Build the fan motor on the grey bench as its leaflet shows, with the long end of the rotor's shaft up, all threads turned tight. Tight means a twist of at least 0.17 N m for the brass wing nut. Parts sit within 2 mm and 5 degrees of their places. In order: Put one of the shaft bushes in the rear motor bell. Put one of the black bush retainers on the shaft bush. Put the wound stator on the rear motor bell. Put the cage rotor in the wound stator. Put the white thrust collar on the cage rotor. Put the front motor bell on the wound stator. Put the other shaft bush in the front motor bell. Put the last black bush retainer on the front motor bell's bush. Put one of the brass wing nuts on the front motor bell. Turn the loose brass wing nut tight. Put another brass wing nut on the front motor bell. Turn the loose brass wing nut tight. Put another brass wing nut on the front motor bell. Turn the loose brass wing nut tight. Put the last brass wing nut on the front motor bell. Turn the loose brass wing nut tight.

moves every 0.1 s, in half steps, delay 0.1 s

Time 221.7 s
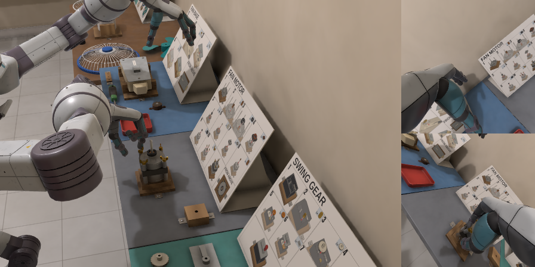C533 R442718576516598486583495556020t521530653i523585654m509555593e429647454 L469669664499600500400499495119t522514652i530370654m506370654e367679719

R511500484
R508500481
R507502480e489494483
R505502476e489498483
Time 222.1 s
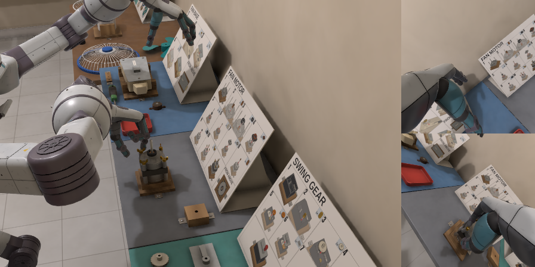C533 R443717574516598486582494557022t521530653i523589655m509555593e428648451 L469669664500600500400500495119t522514652i530370654m506370654e367679719

R505502476e490496480
R504504479i498499499e494504489
Ri497496499
Ri497493499
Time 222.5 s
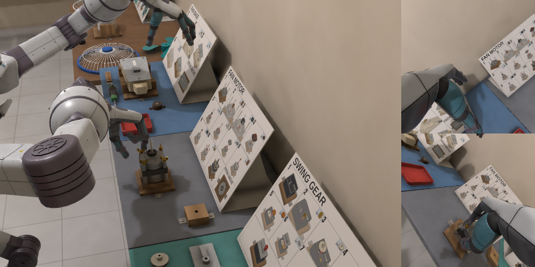C533 R442717573516598487582494557024t521530653i524594656m509555593e427648449 L469669664500600500400500495119t522514652i530370654m506370654e367679719

R506502485i497492499
Ri497490498
Ri497489498
Ri497488498
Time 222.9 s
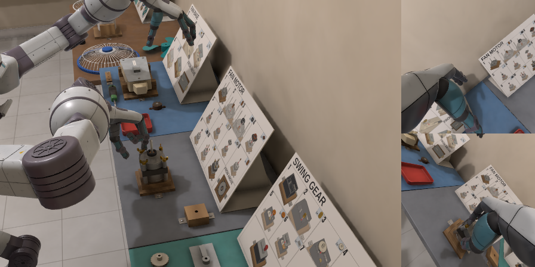C533 R442717572516598487582494558024t521530653i523593655m509555593e427648449 L469669664499600500400499495119t522514652i530370654m506370654e367679719

Ri497487498
Ri498486498
Ri498485498
Ri499484497
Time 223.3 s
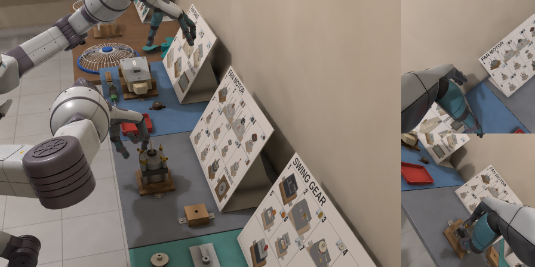C533 R443717573516598487581494558023t521530653i522592655m509555593e427648449 L469669664499600500400499495119t522514652i530370654m506370654e367679719

R503502488i499483497
R508502497i499483497
R508496504i500483497
R506478505i500484497
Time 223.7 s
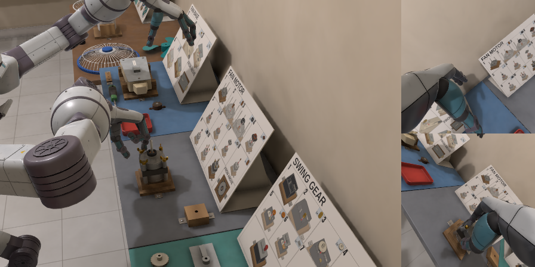C533 R444717574516598487582494557021t521530653i522587655m509555593e428648451 L469669664499600500400499495119t522514652i530370654m506370654e368679719

R503456500e492468506
R501436494i499491497
R501428484t500499500i498506500
R506432462t500495500i497516502
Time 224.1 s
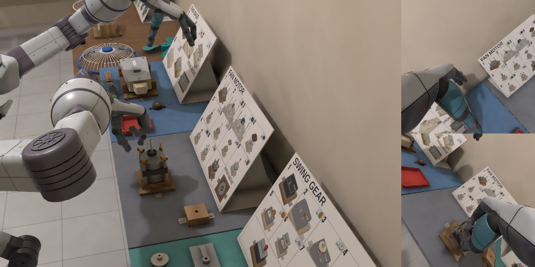C533 R444708573516598486583494556014t521530653i524573652m509555593e425642450 L469669663499600500400499495119t522514652i530370654m506370654e368679719

R512438440t500492500i497519502e453480432
R515446423t500490500i498517501e445488421
R514448419t500489500i499514500e441494419
R512452423t500488500i500512500e446506426
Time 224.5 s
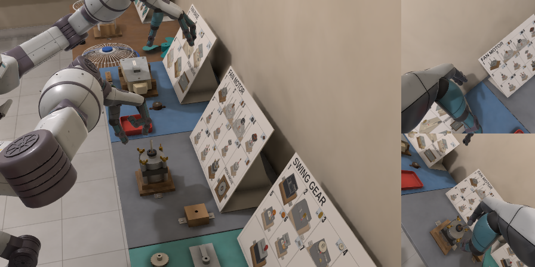C533 R446696561516598486583494556034t521521653i521595654m509555593e415639435 L469669663499600500400499495119t522514652i530370654m506370654e367679719

R512458433t500488500i500511500e460522440
R509470453t500488500i500511500e477528460
R507484470t500489500i500511500e488524474
R503492485t500489500i500511500e494512489
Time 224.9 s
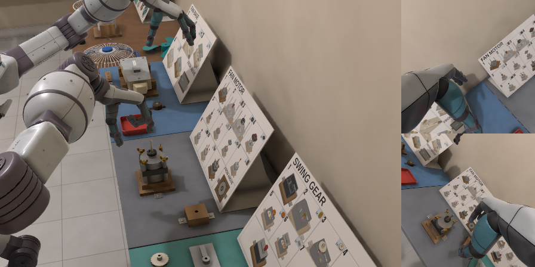C533 R448689549516598486583494556055t521506653i521610655m509555593e408644426 L469669663500600500400500495119t522514652i530370654m506370654e367679719

R502496493t500489500i500511500
Rt500490500i500510499
R500500500t500489499i500510499
Ri501507498
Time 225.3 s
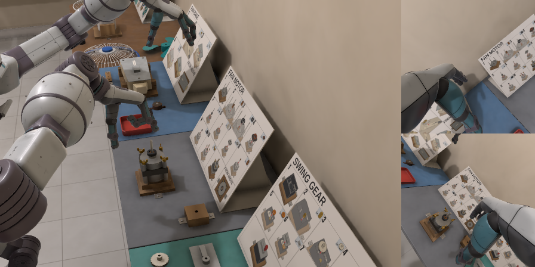C533 R449688548516598486583494556076t521492653i521623654m509555593e408644425 L469669663499600500400499495119t522514652i530370654m506370654e367679719

Rt501495499
Ri500502500
hold
hold
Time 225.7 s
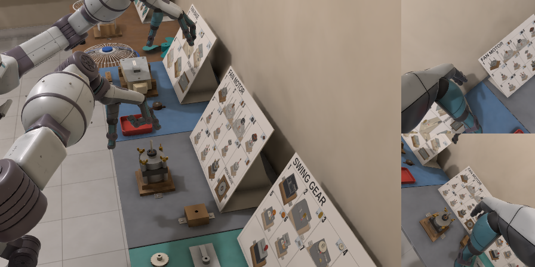C533 R449688548516598486583495556086t522486652i522630652m509555593e408644425 L469669663499600500400499495119t522514652i530370654m506370654e367679719

hold
hold
hold
hold
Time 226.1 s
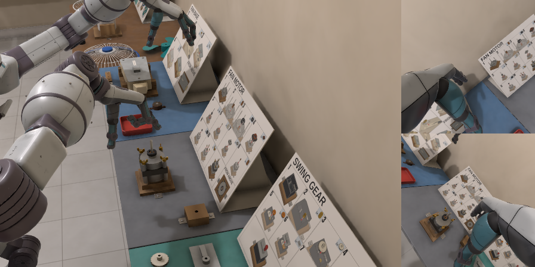C533 R449688548516598486583495556086t522486652i521630653m509555593e408644425 L469669663499600500400499495119t522514652i530370654m506370654e367679719

hold
hold
hold
hold
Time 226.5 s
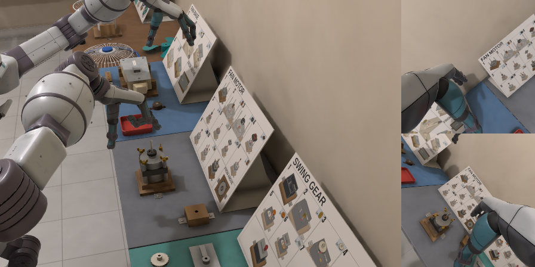C533 R449688548516598486583495556086t522486652i521630653m509555593e408644425 L469669663499600500400499495119t522514652i530370654m506370654e367679719

done
